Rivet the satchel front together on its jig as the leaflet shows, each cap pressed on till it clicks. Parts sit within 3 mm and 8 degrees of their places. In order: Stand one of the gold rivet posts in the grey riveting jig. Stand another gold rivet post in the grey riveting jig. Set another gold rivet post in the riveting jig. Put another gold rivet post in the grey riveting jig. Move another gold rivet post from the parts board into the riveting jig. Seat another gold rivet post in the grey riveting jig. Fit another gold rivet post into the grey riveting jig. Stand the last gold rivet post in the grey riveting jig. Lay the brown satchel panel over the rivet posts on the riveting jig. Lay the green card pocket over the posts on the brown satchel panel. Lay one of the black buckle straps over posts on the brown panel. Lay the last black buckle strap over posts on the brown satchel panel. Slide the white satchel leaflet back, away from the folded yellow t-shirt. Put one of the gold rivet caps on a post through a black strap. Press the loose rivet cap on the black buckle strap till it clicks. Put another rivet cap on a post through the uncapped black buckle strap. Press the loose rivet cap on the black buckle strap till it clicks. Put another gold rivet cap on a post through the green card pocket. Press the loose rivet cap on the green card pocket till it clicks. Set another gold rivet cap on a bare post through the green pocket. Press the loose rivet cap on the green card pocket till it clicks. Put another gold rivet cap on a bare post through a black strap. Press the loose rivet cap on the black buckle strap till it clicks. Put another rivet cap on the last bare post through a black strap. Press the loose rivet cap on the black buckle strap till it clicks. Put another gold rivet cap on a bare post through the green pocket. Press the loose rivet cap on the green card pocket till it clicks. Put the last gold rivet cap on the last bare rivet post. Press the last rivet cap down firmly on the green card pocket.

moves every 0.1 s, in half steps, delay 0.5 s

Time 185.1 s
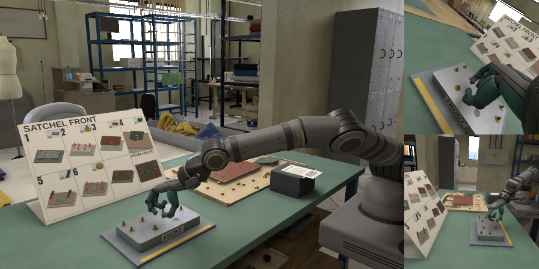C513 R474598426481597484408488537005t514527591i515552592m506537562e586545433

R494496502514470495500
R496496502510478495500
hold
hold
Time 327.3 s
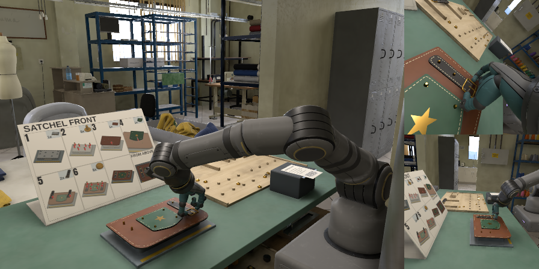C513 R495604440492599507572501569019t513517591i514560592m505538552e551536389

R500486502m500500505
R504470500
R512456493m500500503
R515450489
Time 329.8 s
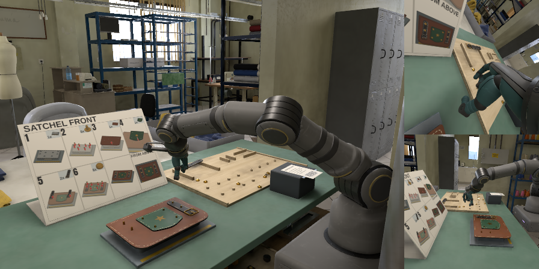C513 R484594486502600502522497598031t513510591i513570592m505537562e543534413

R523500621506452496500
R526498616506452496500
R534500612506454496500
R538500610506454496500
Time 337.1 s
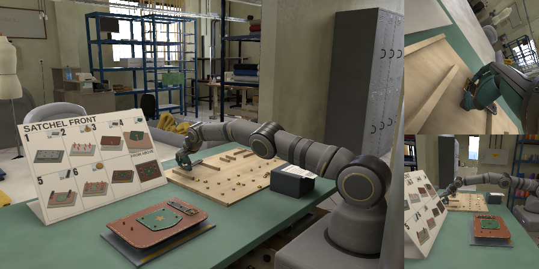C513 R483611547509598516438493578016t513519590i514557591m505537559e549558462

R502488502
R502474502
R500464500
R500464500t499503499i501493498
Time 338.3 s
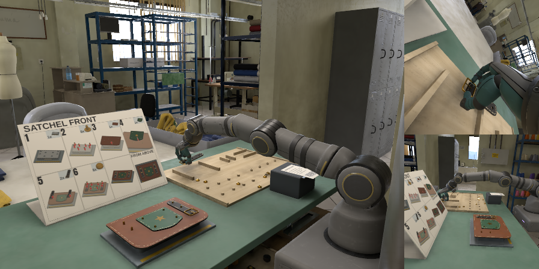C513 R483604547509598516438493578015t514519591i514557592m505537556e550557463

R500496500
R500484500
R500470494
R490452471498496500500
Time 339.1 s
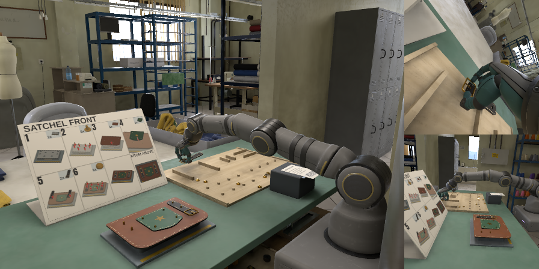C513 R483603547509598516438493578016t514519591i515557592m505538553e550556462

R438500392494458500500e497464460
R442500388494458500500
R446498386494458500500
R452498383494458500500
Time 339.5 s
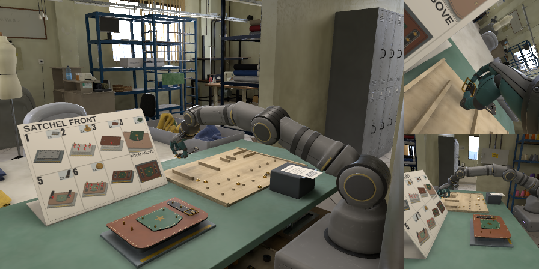C513 R478595536508598516432493573016t514519591i515557592m505538553e549546457

R458498383494458500500
R463498380494456500500
R469498380494456500500
R475498379494456498500
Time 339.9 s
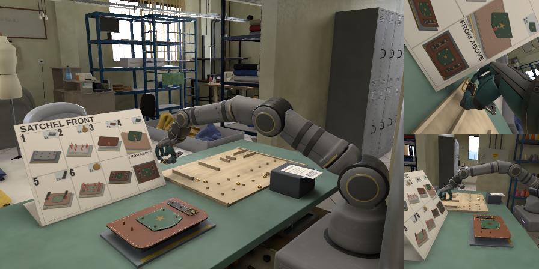C513 R466594514503599514414495550016t514519591i515557592m505538553e549537448

R481498377494456498500
R487498377494456498500
R491498376496456498500
R497498378496458498500
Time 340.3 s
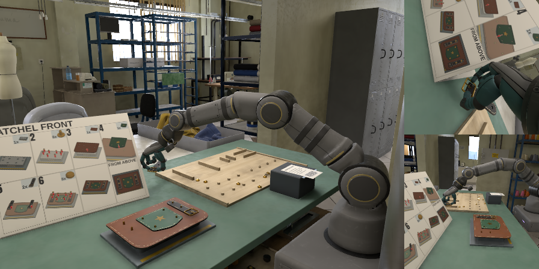C513 R459594495500599512404496529016t514519591i515557592m505538553e550533445

R503498379496458496500
R512500381494456496500
R516500383494456496500
R522498384494456496500
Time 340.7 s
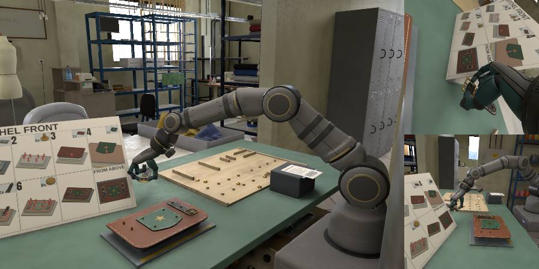C513 R456594473498600509400497502016t514519591i515557592m505538553e553529442

R526498386496456496500
R532498389496456496500
R536500391496456496500
R535508397496462496500
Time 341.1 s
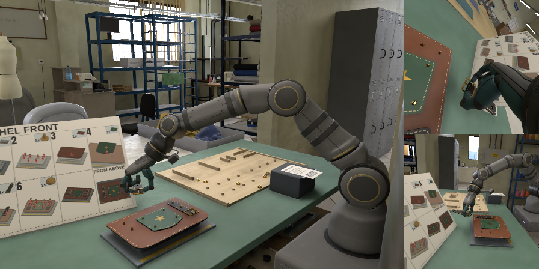C513 R456594451497600506403499476016t514519591i515557592m505538553e555525439

R529520406498468496500
R517526429498480496500
R507526453
R501516480
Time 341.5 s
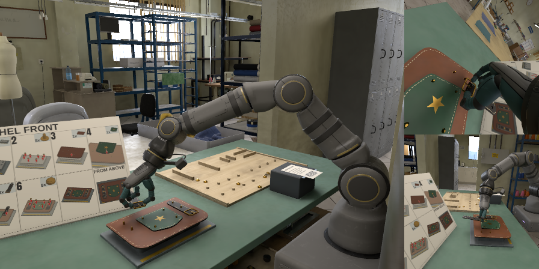C513 R461594430498600503413500450016t514519591i515557592m505538553e557523437

hold
hold
hold
hold
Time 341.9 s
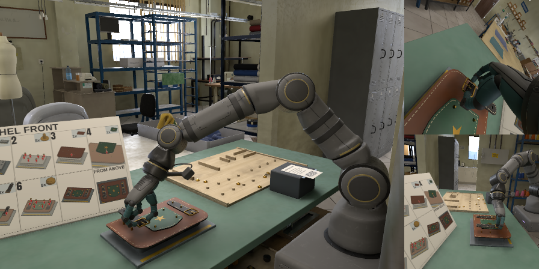C513 R465598414500600502423501436016t514519591i515557592m505538553e557522435

hold
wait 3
R500498502
hold
hold
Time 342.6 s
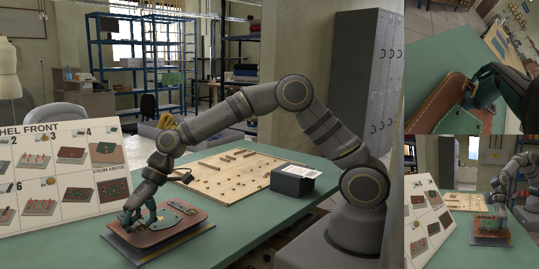C513 R465599412500600501424501436016t514519591i515557592m505538553e556523435

R500502502
R500508504
R500512504500500498500
R502512504
R502508502
R502506502
R500504502
R498504502
hold
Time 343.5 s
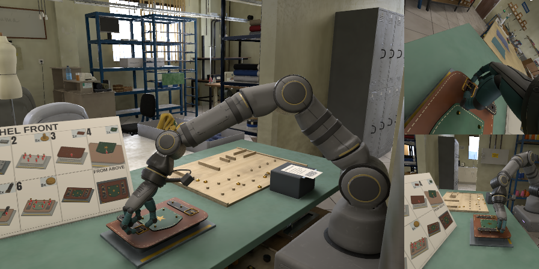C513 R465601413501600501424501436016t514519591i515557592m505538553e555524435

R500502500
R502500498
R504500498
R506500502
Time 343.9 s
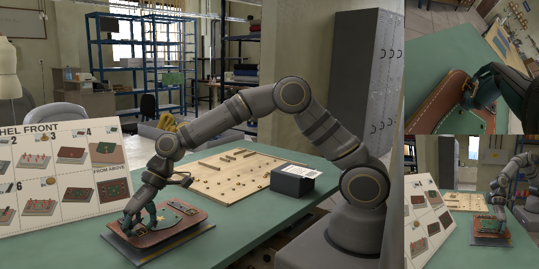C513 R465602413501600501424502435016t514519591i515557592m505538553e555524436

hold
R503502508
hold
R498502504
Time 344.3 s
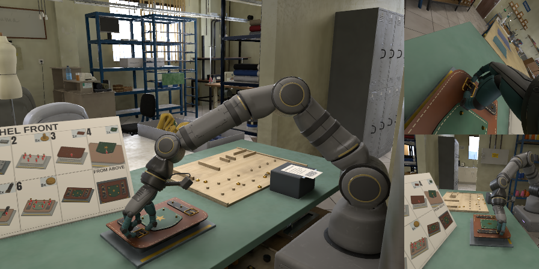C513 R465603413501600501424502436016t514519591i515557592m505538553e554524435

R496500502
R498500500
R498500498
R502502500
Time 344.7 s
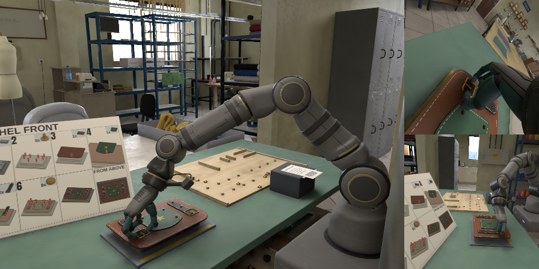C513 R466603413501600501424502435016t514519591i515557592m505538553e555524436

hold
hold
hold
Rt501506498i501492497
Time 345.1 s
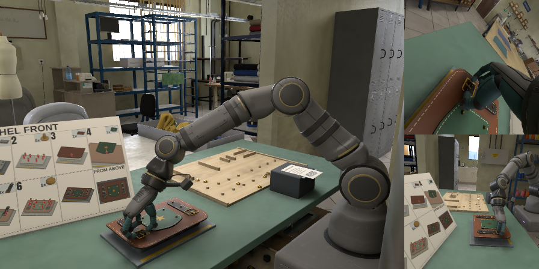C513 R465604413501600501424502435016t514519591i515557592m505538553e554525436

Rt500502499i500497499
Rt500499500i500501500
Rt500498500
Rt500497500i500502500
Ri500503500
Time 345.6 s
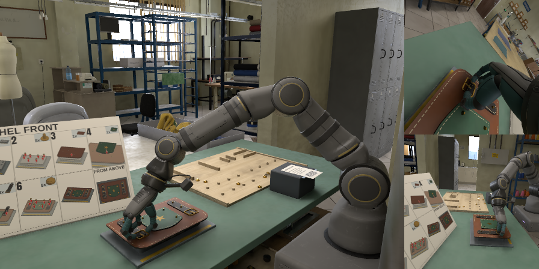C513 R465604413501600501424502436016t514519591i515557592m505538553e554525436

Rt499496500i499504500
Ri499504500
Rt500499500m500499504
Rm500498506
Rt500501499i500500499m500499506
R502490502m500500505
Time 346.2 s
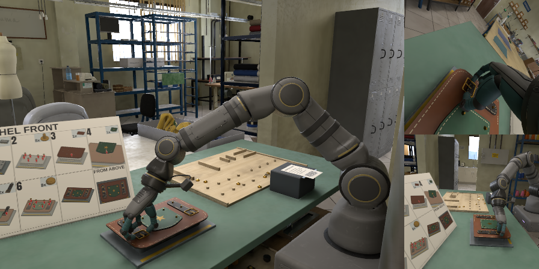C513 R465604413501600501424502435020t514517591i515560592m505538553e554525436

R500480504
R493468513t500501500m500500502
R483464521
R474462532m500500501
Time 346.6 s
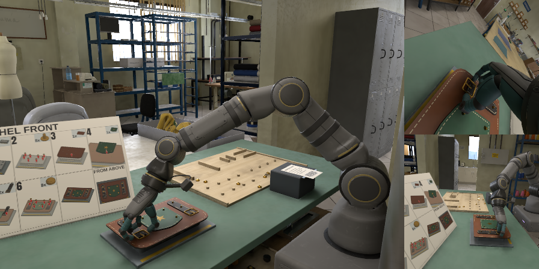C513 R465604413501600501424502435023t513514591i514564592m505537556e554525436

R471464536
R474468532
R482478523
R491488515
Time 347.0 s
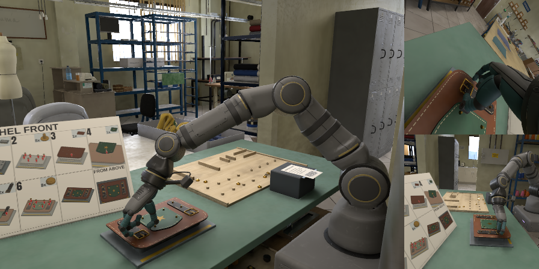C513 R465601413501600501424502436022t513515590i514563591m505537561e555524436

R497494508
hold
hold
hold
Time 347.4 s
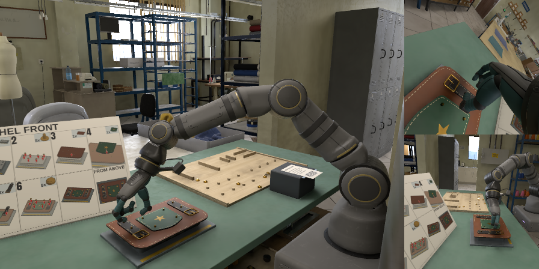C513 R460595419502600501424502435022t513515590i514563591m505537562e553526436

Rt500500501i500501502m500500501
Rt501496507i500506509m500501510
Rt502487513i501516513m499508527
Rt501479512i503520510m498532539
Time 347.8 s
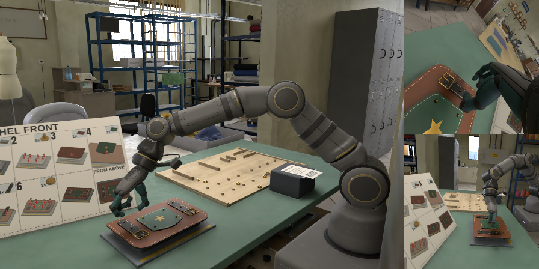C513 R459593420501600501424502435022t513515590i514563591m505537562e552527437

Rt501479505i504515504m499550530
Rt498488500m500537515
Rt498494498i502504499m500522501
Rt498497499m500510499
hold
Rt500505501i500496501m500497500
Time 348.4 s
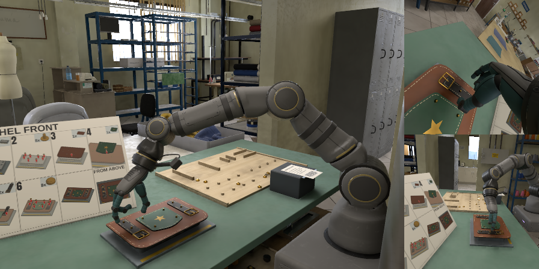C513 R459593420501600501424502436058t515499605i515584605m504554599e552527437

R503496510496506498500t500513501i500489501m500490500
R505494520488512499500t500516501i500485501m500487500
R508490533480520497500t500513500i500488500m500487500
R511488541474526498500t500513500i500488500m500488500
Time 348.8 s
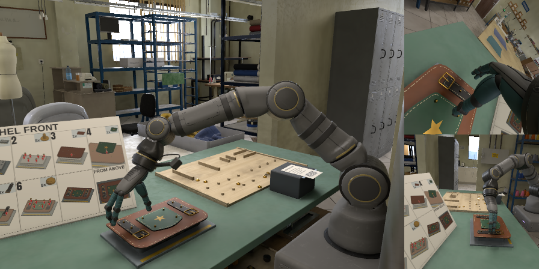C513 R459593420501600501424502436080t513490603i518589604m504586605e552527437

R511488547470530498500t500507500i500490500m500489500
R512486549470532498500t500506500i500495500m500495500
R514488551470532496500t500502500m499500500
R514486549470532496500t501512499i500494499m500498500
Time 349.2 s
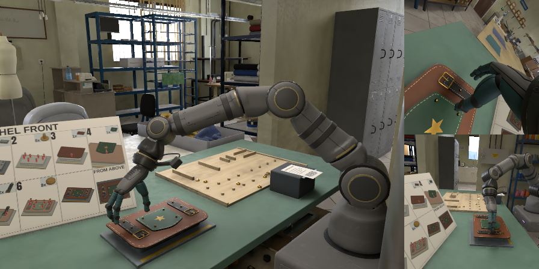C513 R459593422502600499422501438065t513501604i518578605m504579605e553527437

R514488549468532496500t500502500i500498500m500498500e520496521
R514488551470532496500t500508499i500494499m500496499
R514488551470530496500t500496500i500502500m500499500
R514488549470530498500
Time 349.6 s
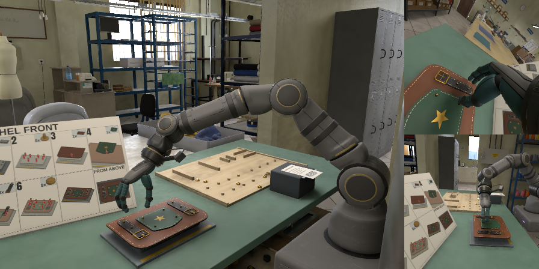C513 R461591429501598481412492453041t513512604i518566605m504566605e556526443

R513488547468530498500
R513488547470532498500
R514490549470532496500
R514490549470532496500
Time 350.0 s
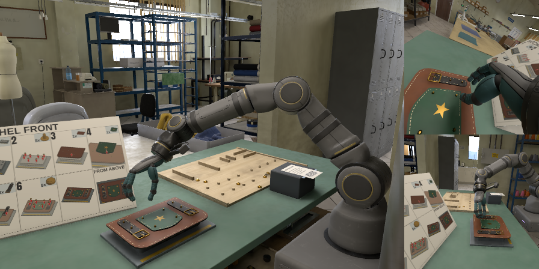C513 R463589437498593463404488473032t513518604i518562605m503564605e560525447

R511492547470530496500
R509492545470532498500
R507494544470532498500
R505496544470532496500
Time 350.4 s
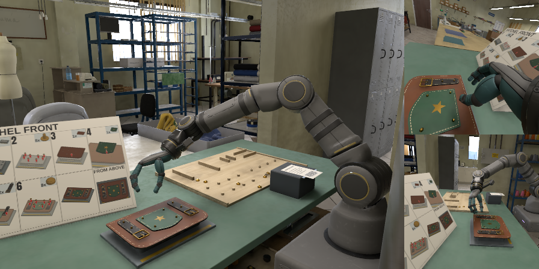C513 R465587445491584447401486495036t513515604i518564605m503564605e564524451

R501500544470530496500
R499502542470530496500
R497502542468532498500
R495502538468532498500
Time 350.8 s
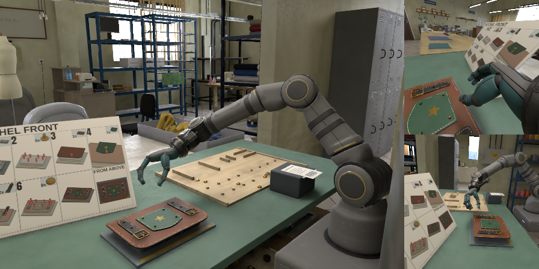C513 R466585453481573435402489517036t513515604i518564605m503564605e568524454

R491504539470532498500
R489506537470532496500
R487508537470532496500
R485510537470532496500
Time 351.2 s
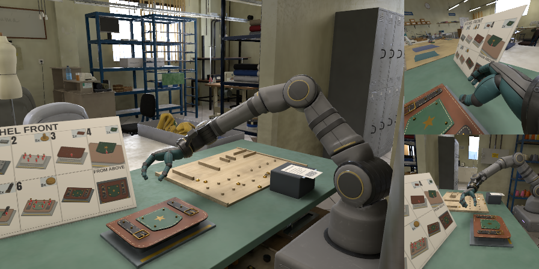C513 R466584460469561427407496537036t513515604i518564605m503564605e570525457

R484510535470532496500
R482510535470532496500
R482510533470532498500
R482510533470532498500
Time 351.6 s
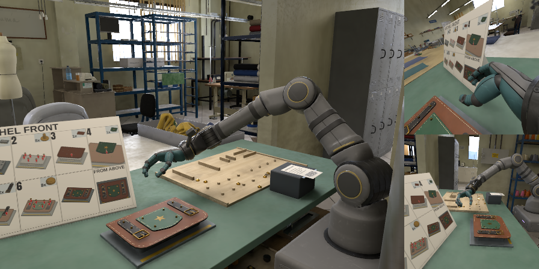C513 R464584467455547424416507554036t513515604i518564605m503564605e571527459

R482512533470532498500
R482510535470532496500
R482510533470532496500
R484510533472532496500
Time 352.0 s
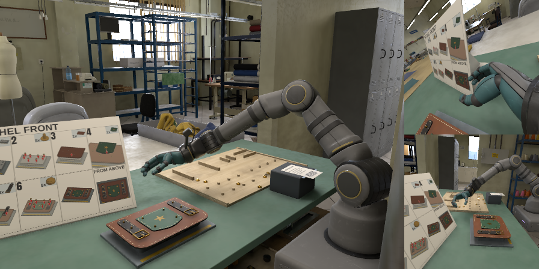C513 R461586473441534427429521567036t513515604i518564605m503564605e570529461

R486508527476526498500
R489506521482520497500
R493502513490512499500
hold
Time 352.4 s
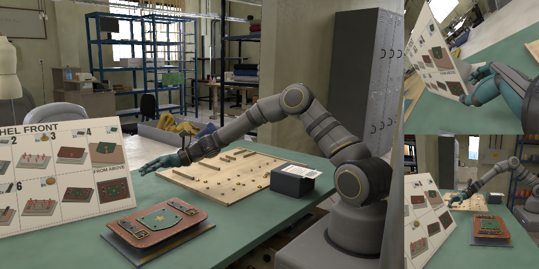C513 R457588480428521434443535574036t513515604i518564605m503564605e569532463

R500500502
hold
hold
hold
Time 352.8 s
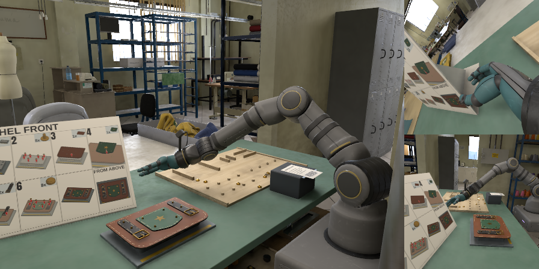C513 R454589485418513444456548576036t513515604i518564605m503564605e568534464

hold
R487500491
R474502480
R460504467
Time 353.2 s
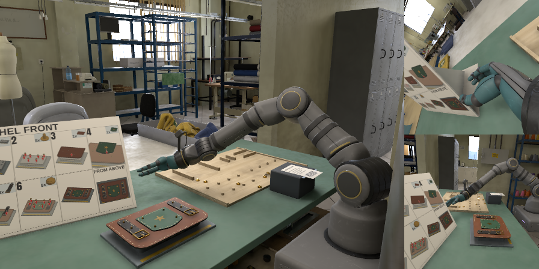C513 R454589486416512446458550576036t513515604i518564605m503564605e568534464

R453504463
R453504465
R458504473
R471502482498502500500
R481502489
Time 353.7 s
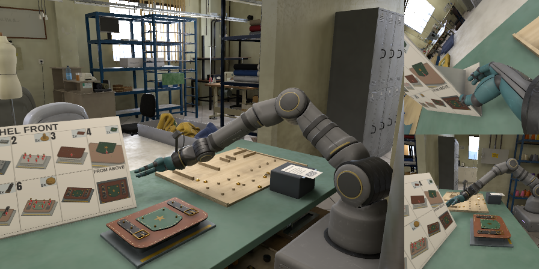C513 R451590483417513446458549576036t513515604i518564605m503564605e567535464

R489500493
hold
hold
R502498502
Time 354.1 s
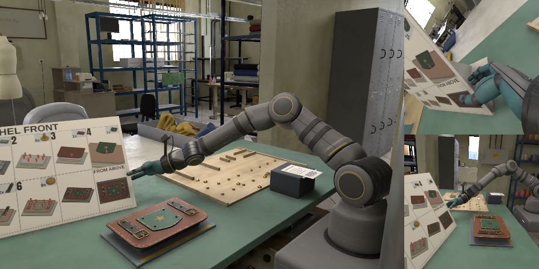C513 R443591478417513446458549576036t513515604i518564605m503564605e561538463

hold
Rt500502500i500498500m500498500
Rt500505500i500496500m500496500
Rm500495500
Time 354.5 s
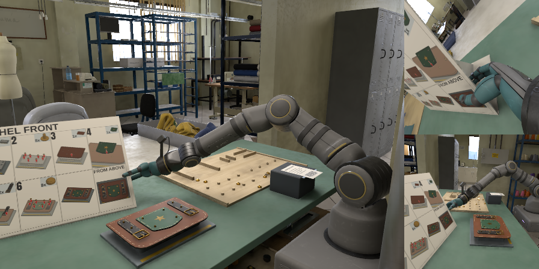C513 R441591476416512447459550576036t513515604i518564605m503564605e559539462

Ri500496500m500496500
Rt500503500i500496500m500496500
Rm500496500
Rt500503500i500496500m500496500
Rt500503500i500496500m500496500
Rt500503500i500496500m500496500
Rt500503500i500496500m500496500
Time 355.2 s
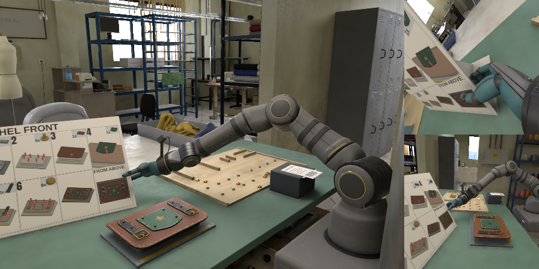C513 R441591476416512447459550576028t513519604i518560605m503559605e560539462

Rt499503500i500496500m500495500
Rt499503500i500496500m500495500
Rt500503500i500496500m500495500
Rt500504500i500496500m500495500
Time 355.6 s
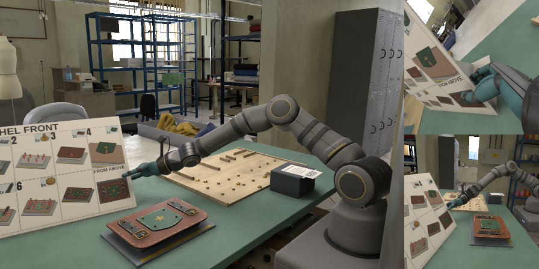C513 R441591476416512447459550576020t513522604i518555605m504554605e560539462

Rt500504500i500496500m500495500
Rt500504500i500496500m500496500
Rt500504500i500495500m500500499
Rt500502500m500501499
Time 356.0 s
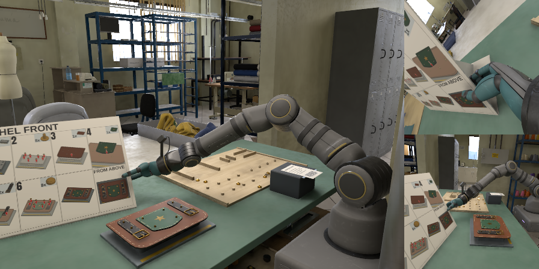C513 R441591476416512447459550576011t513525604i518551605m504549605e560539462

Rt501506498i500497498m500496498
Rt501512495i499493496m500494498
Rt502517492i499490494m501492497
Rt502516493m501493497
